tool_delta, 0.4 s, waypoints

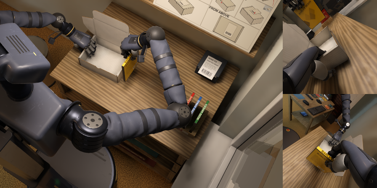R -12 1211 724, 3 100 -1, -92 3 38, 5, tips 16 35 124, 21 57 125, 4 55 125, -13 52 121, -28 52 109. L -235 1426 869, 19 98 -9, -88 21 44, 24, tips 15 -28 124, 20 -66 125, 4 -66 126, -12 -66 121, -28 -69 109. Base. Camera 2228, 3 91 41, 100 -3 0

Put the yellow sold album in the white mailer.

R489524504497500496495t499515494i499491496m501496498r501497499l500501500 L500500500500500500501t500500500i500500500m500500500r500500500 B500500500
